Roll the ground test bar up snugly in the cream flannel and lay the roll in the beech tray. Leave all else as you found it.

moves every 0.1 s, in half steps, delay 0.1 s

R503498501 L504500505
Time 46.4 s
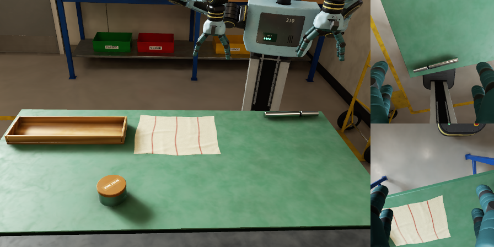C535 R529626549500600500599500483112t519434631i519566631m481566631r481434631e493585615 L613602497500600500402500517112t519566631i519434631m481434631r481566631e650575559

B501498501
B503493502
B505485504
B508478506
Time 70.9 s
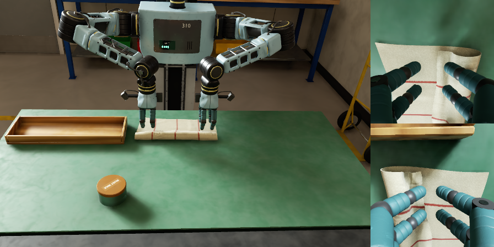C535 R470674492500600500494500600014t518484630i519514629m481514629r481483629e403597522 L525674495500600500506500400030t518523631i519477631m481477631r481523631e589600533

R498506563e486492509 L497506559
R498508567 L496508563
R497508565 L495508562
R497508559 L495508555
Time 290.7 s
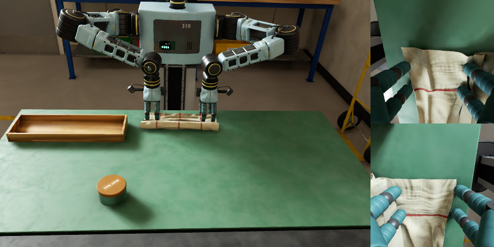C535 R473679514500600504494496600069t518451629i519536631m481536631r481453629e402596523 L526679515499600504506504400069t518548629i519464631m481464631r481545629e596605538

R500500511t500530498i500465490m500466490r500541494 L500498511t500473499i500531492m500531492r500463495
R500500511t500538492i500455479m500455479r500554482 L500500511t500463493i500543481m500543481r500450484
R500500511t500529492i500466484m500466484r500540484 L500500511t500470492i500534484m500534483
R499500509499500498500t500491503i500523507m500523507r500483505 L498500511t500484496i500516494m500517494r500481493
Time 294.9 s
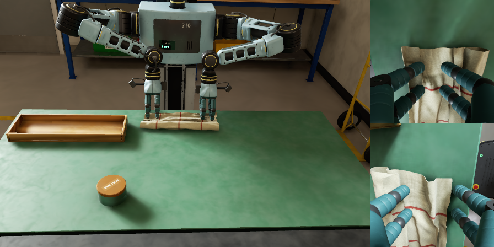C535 R473677515501597477494523597056t519463631i519535631m481535631r481463631e403592524 L526678514501597476506476403020t519519631i519482630m481482631r481519631e598604540

R500508511508500499500i500504501m500504501 L500502522511500500500i500498501m500498500
R499508513511500500500i500506501 L500502522515500501500i500497501
R499508513515500501500i500508501m500508501 L500502522520500501500m500497501
R499508513520500501500i500509501m500509501 L499504520522500502500i500496502
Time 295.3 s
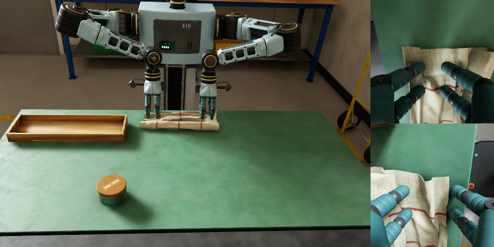C535 R473677517501598482494518598053t519463631i519532631m481532631r481463631e402592524 L526678517501598482506482402020t519519631i519483630m481482630r481519631e598603540

R499508509524500502500i500510501m500509501 L499504515524500502500
R498508507524500502500m500509500 L500504511524500502500i500495502m500497501
R500508504520500501500i500508500 L498504507520500501500
R500506504513500501500m500506500 L500504504515500501500i500494502
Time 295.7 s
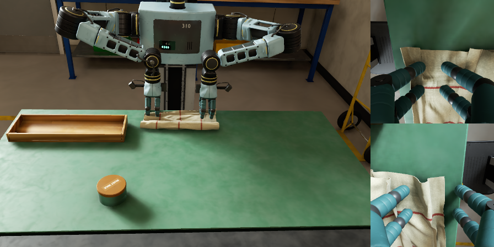C535 R472678518500600495494505600060t519463631i519539631m481539631r481463631e402594524 L526678519500600495506495400020t519519631i519483631m481481631r481519631e598604540

Ri500500499m500499500
R501500502504500500500i500497500m500497500 Li500493502
R501500502i500495500m500495500
Rt500501500 Li500493501
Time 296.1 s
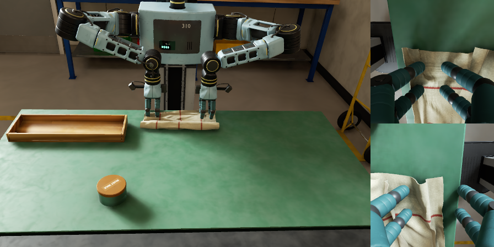C535 R472679518500600500494500600062t519462631i519540631m481540631r481463631e402595523 L526679520500600500506500400020t519519631i519483631m481481631r481519631e597605539

Li500493501
Li500493501
hold
Rr500501500
hold
R499492503500500500500 L499494503
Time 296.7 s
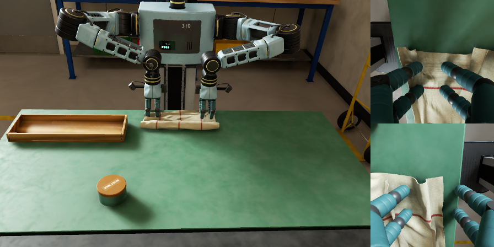C535 R473679518500600500494500600059t519463631i519538631m481537631r481463631e402595523 L526679520500600500506500400023t519519631i519479631m481481631r481519631e597605539

R499482503 L499484503
R500476500497500499500 L500476504498500501500i500497501m500499500
R500476500494500500500e496482506 L500476506494500500500i500502500m500501500
R499480498485500499500e500480506 L500480513485500499500i500504499
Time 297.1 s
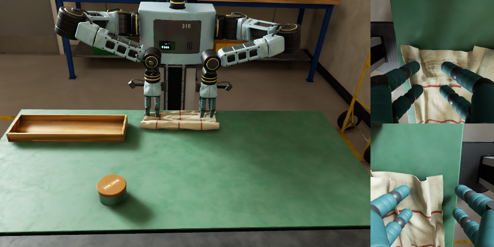C535 R472676518500600499494501600058t519463631i519538631m481537631r481463631e401595524 L526676520500600499506499400027t519519631i519476632m481479631r481519631e597604539

R499484498478500498500e503478507 L499486515478500498500i500505499
R501490497476500498500 L498488518474500499500
R500492500478500498500 L497492516477500500500
R500496500485500499500 L498494511485500499500
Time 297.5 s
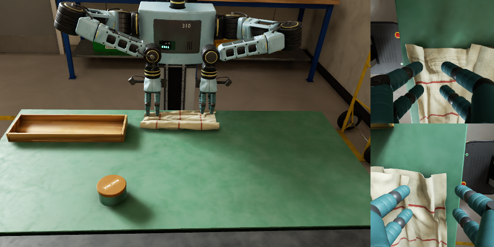C535 R473674517501599488494512599058t519463631i519537631m481537631r481463631e401591525 L526674522501599487506487401023t519519631i519480631m481480631r481519631e599602541

hold
hold
hold
hold
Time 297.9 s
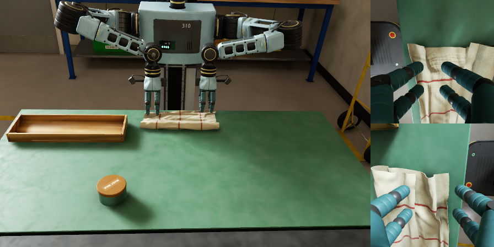C535 R473673517501599483495517598058t519463631i519537631m481537631r481463631e401590525 L526673522501599483505483402022t519519631i519481631m481480631r481519631e599602541

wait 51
Rt500501500i500499500m500499500r500501500
Rt500512500i500488500m500488500r500512500
hold
Rt500512500i500488500m500488500r500512500
Rt500507500i500488500m500488500r500511500
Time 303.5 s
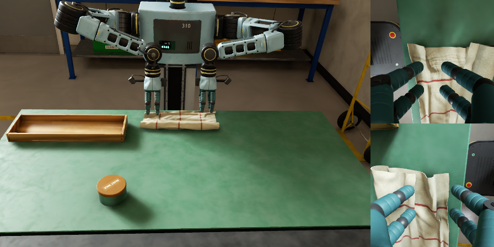C535 R473673517501599483495517598042t519472631i519530631m481530631r481470631e401590525 L526673522501599483505483402022t519519631i519481631m481480631r481519631e599602541

Rt500509497i500486496m500486496r500514496
Rt500505500i500495500m500495500r500505500
Rt500510497i500486495m500486495r500513495
Rt500518493i500474488m500474488r500525488
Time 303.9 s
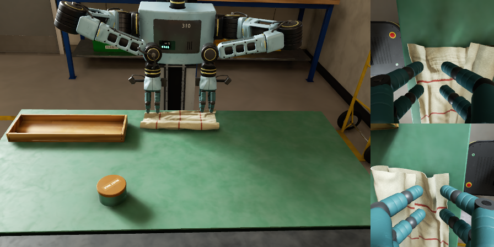C535 R473673517501599483495517598020t519482630i519517630m481517630r481483630e401590525 L526673522501599483505483402022t519519631i519481631m481480631r481519631e599602541

Rt500503500i500494499m500494499r500506499
Rt500493503i500510504m500510504r500490504
Rt500490504
hold
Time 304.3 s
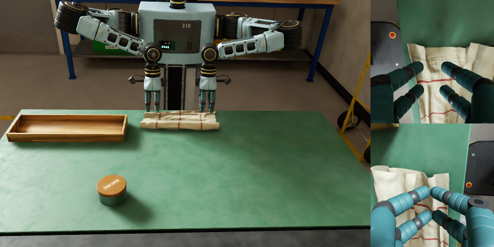C535 R473673517501599483495517598004t519488629i519508628m481509628r481491628e401590525 L526673522501599483505483402022t519519631i519481631m481480631r481519631e599602541

hold
hold
L501500502
R500506500 L501508502
R500514500498500501500 L501514502
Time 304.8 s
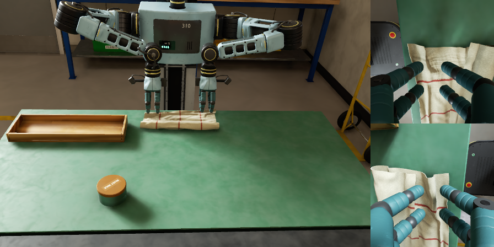C535 R473673517501599483495517598020t519482631i519518631m481518631r481482631e401590525 L526673522501599483505483402022t519519631i519481631m481480631r481519631e599602541

R498520501 L500520500
R499520503 L500520500
R499518503 L500518500
R499514503 L499514503
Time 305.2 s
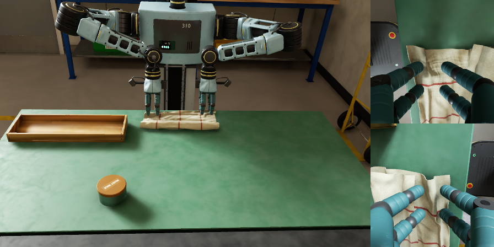C535 R473676517501598482495518598020t519482631i519518631m481518631r481482631e402591525 L526676522501599483505483402022t519519631i519481631m481480631r481519631e599603540

R500510504502500499500 L499508503
R500504506504500500500 L499504503504500500500
R499502509511500500500 L500504500509500501500
R500502511515500501500 L500504500513500501500
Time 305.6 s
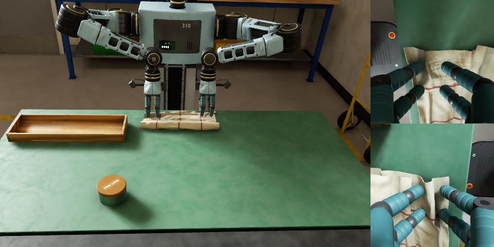C535 R472678517501599483495517598019t519482631i519517631m481517631r481482631e402592524 L526678522501599483505483402022t519519631i519481631m481481631r481519631e598604540

R500504511519500499500i500502501m500502501 L500504500517500500500m500499500
R499504509520500501500 L500504500522500500500e496498495
R498504507520500501500 L500504500520500501500i500499500
R500504504515500501500i500503501m500503500 L500504500517500500500
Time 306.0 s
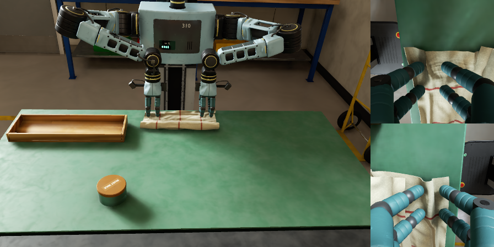C535 R472678519501600493494507600019t519482631i519517631m481517631r481482631e402594524 L526678522500600492506492400021t519519631i519482631m481482631r481519631e598604540

Ri500503501 Li500498501m500498501
Rm500503500 L499502503504500500500
Ri500504501m500502501 Lm500497501
Lr500501500
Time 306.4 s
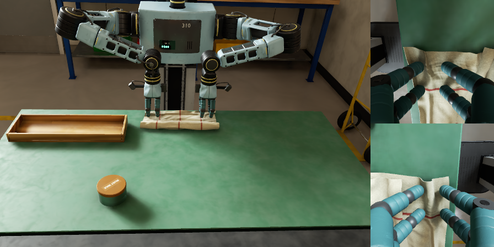C535 R472679519500600500494500600019t519482631i519517631m481519631r481482631e402595524 L526679522500600500506500400021t519519631i519481631m481482631r481519631e597604539

Li500498501
Ri500504501
R499502503500500500500t500505500i500497500m500495500r500504500 Lt500495500i500504500m500504500r500495500
R500502500i500496500 L500502500i500505500
R499502498m500495500 L499502498t500495500m500505500
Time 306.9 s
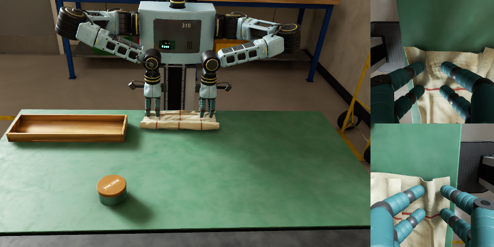C535 R472679519500600500494500600018t519484631i519518631m481518631r481483631e402595524 L526679522500600500506500400018t519517631i519483631m481482631r481517631e598604539

R500502496t500505500i500496500m500495500r500504500 L500502494t500495500i500505500m500505500r500495500
R500502494i500496500m500495500r500504500 L500502494t500495500i500505500m500504500r500495500
R500502494t500504500i500496500m500495500r500504500 L500502494t500495500m500504500r500495500
R499502492t500505500i500496500m500495500r500504500 L500502494t500495500i500505500m500504500r500495500
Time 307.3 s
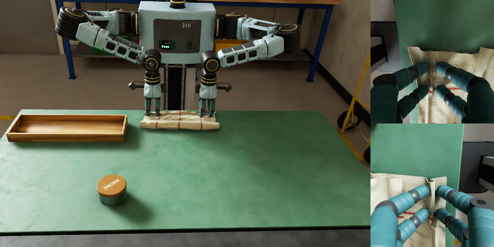C535 R473679518500600500494500600008t519489631i519513631m481512631r481488631e402595524 L526679521500600500506500400007t519511631i519489631m481488631r481512631e597604539

R499502492i500496500m500495500r500504500 L500502494t500495500i500505500m500504500r500495500
R500502494t500504500i500496500m500495500r500504500 L500502496t500495500m500504500r500495500
R500502496t500504500i500496500m500495500r500504500 L500502496t500495500i500505500m500504500r500495500
R500502496t500504500i500496500m500495500r500504500 L501502497t500495500i500505500m500505500r500495500
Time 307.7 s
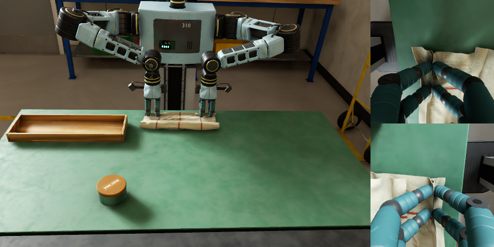C535 R473679517500600500494500600000t519493631i519509631m481507631r481491631e402595523 L526679520500600500506500400000t519507631i519492631m481491631r481507631e597604539

Rt500505500i500495500m500494500r500505500 Lt500494500i500506500r500494500
Rt500506499i500499499m500496499r500506499 Li500502499m500507499r500493499
Rt500502499i500499499m500498499r500507499 Lt500497499m500506499
Rt500503498i500496498m500496498r500504498 Lt500484492i500523488m500522489r500478488
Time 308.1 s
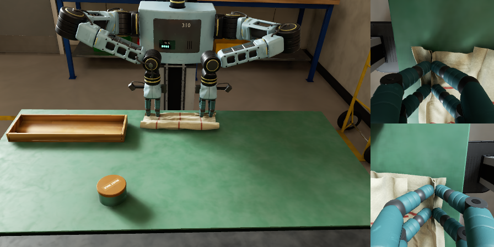C535 R473678517500600500494500600000t519495632i519511632m481507633r481492632e402595523 L526678520500600500506500400000t519505633i519491633m481491633r481506633e597604539

Rt500514493i500478490m500477488r500521489 Lt500474482i500539473m500538473r500463472
Rt500525484i500463476m500462473r500535474 Lt499467474i500547458m500547458r500454457
Rt500532476i500454461m500454458r500544460 Lr500455457
Lt500469477
Lt500470477i500546459
Rm500455459 Lr500456458
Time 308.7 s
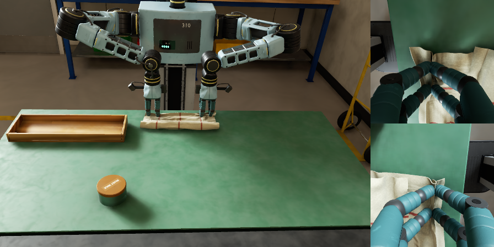C535 R473678517501600500494500600000t519497631i519510632m481506632r481493632e402595523 L526678520499600500506500400000t519502631i519493632m481492632r481505632e597604539

hold
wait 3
R499496498 L502496499
R499488498 L501488497
R499482496 L500480496
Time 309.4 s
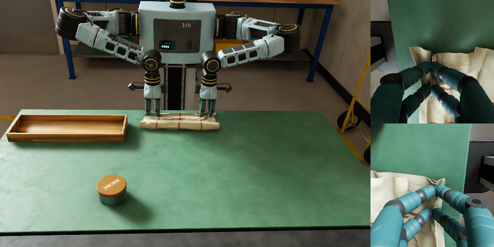C535 R473678516500600500494500600000t519498630i519510632m481506632r481493632e402595523 L526678520500600500506500400000t519502631i519493632m481492632r481504632e597604539

R499476496t500529478 L500476496
R499476496 L499474496
R500476496 L499478496
L499484498
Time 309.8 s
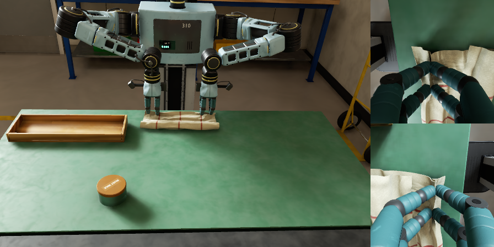C535 R473675516500600500494500600000t519498630i519510632m481506632r481493632e401594524 L526675518500600500506500400000t519502631i519493632m481492632r481504632e598603539

hold
hold
hold
hold
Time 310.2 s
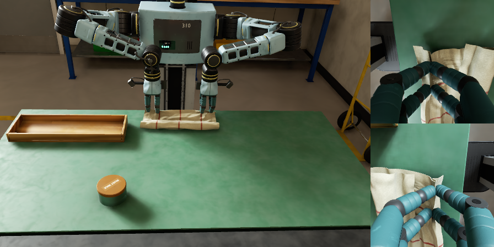C535 R473673515500600500494500600000t518498630i519511632m481506632r481493632e401593524 L526673518500600500506500400000t519502631i519493632m481492632r481504632e598602540

hold
hold
hold
hold
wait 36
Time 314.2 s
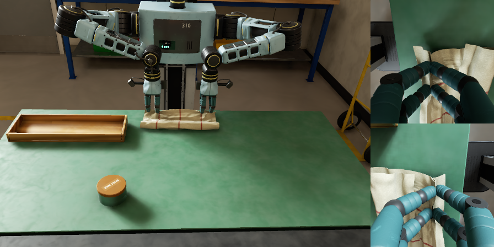C535 R473673515500600500494500600000t518498630i519511632m481506632r481493631e401593524 L526673518500600500506500400000t519502631i519493632m481492632r481504632e598602540

hold
hold
R501488485r500543461 L501488485
R501476470 L503476467
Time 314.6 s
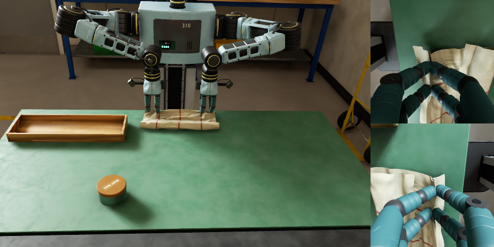C535 R473673515500600500494500600000t518498630i519511632m481506632r481493631e401593524 L526673518500600500506500400000t519502631i519493632m481492632r481504632e598602540

R502464450 L502466450
R503462441 L503462441
R502466433 L503466435
R503474428t500528479e519496493 L505474428
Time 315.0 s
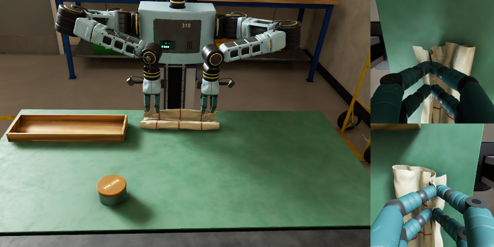C535 R473668507500600500495500600000t518499629i519511632m481506632r481493631e401592524 L526668510500600500506500400000t519502631i519493632m481492632r481504632e596601539

R503486424e524500489 L503486424
R504496419e529506485 L504496419
R503506424e530512482 L503506424
R502514431 L504514432
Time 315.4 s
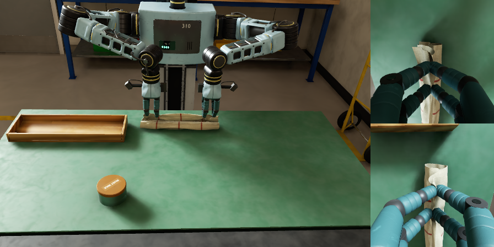C535 R474666494500600500494500600000t518499629i519511632m481506632r481493631e405592523 L527666497500600501506501400000t519502631i519493632m481492632r481504632e593601536

R503520445 L502520444
R503522456 L502522454
R502524465 L502524465
R500524472 L502524471
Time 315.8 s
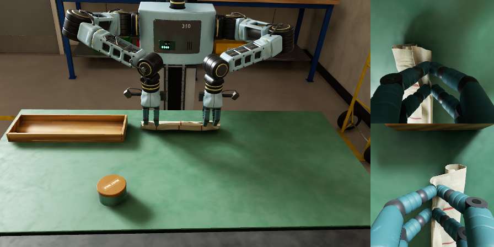C535 R475669484500600500494500600000t519499629i519511632m481506632r481493631e409595520 L528669487500600501505501400000t519502631i519493632m481492632r481504632e589603533

R499518481 L502518482
hold
hold
hold
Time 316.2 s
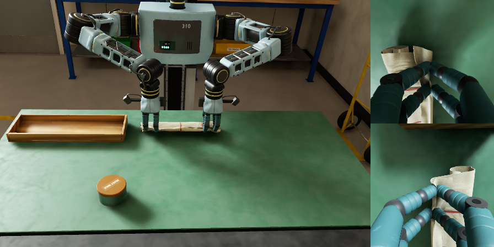C535 R474672481500600500494500600000t519499629i519511632m481506632r481493631e411597519 L528672484500600500506500400000t519502631i519493632m481492632r481504632e587604531

hold
hold
hold
hold
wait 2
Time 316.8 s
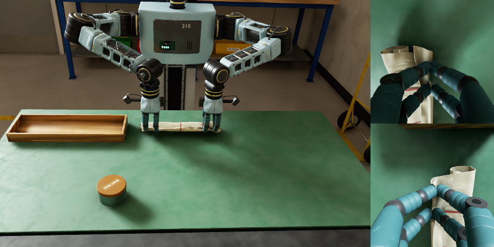C535 R475672481500600500494500600000t519499629i519511633m481506632r481493631e411597519 L528672484500600500506500400000t519502631i519493632m481492632r481505632e587604531

hold
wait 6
R500504500 L499502498
R501508497 L500506496
R500512496 L500510494
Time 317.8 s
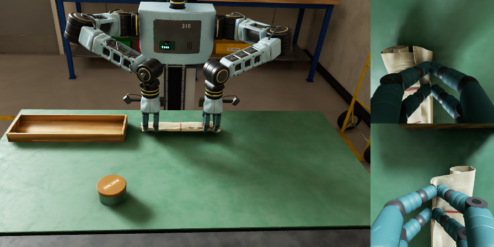C535 R475672481500600500494500600000t519499629i519511633m481506632r481493631e411597519 L528672484500600500506500400000t519502631i519493632m481492632r481505632e587604531

R499512498 L502514495
R498514501 L501514497
R499514503 L501514502
R500514504 L500514504
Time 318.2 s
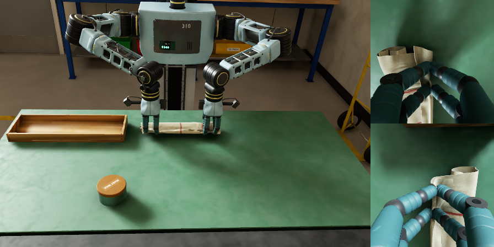C535 R475674480500600500494500600000t519499629i519511633m481506632r481493631e411599519 L528674483500600500506500400000t519502631i519493632m481492632r481505632e586605531

R500512504 L500514506
R500508504
hold
R499502503
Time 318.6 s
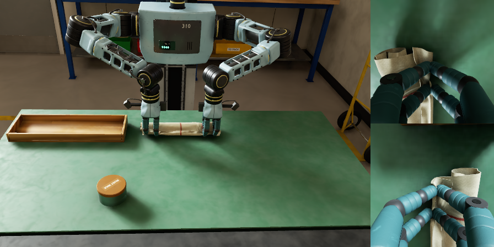C535 R475676481500600500494500600000t519499629i519511633m481506632r481493631e411600518 L528676483500600500506500400000t519502631i519493632m481492632r481505632e586606531

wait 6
Rt500527481i500455462m500456461r500542463 Lt500471478i500544461m500544461r500457461
Rt500515490i500466477m500469477r500530478 L500500500t500483488i500532477m500532477r500470477
R500498500t500495499i500491493m500495494r500505494 Lt500504497i500506494m500507493r500496494
Rt500483502i500506498m500511499r500489499 Lt500516500i500490499m500491498r500513499
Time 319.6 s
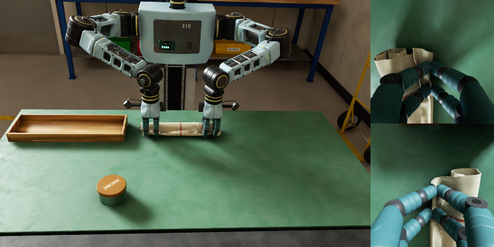C535 R475677481500600500494500600000t519499629i519511633m481506632r481493631e411600518 L528677483500600500506500400000t519502631i519493632m481492632r481505632e586606531

Rt500481502i500508498m500513499r500487500 Li500488500m500489499r500515500
Rt500484502i500510500m500514500r500486501 Lm500487501r500516501
R499500503t500495501i500506501m500507501r500493501 Lm500494501r500507501
Ri500502501m500502501r500498501 Lt500502500
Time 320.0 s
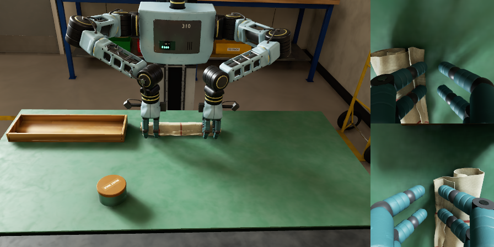C535 R475677480500600500494500600020t519481631i519517630m481517630r481483631e411600518 L528677483500600500506500400016t519517631i519484631m481483631r481517631e586606531

Rt500502500r500501500 Lm500501500r500499500
Ri500499500m500499500
Rr500501500 L500498500r500499500
R499498498 L499498498
R500498496 L500498496
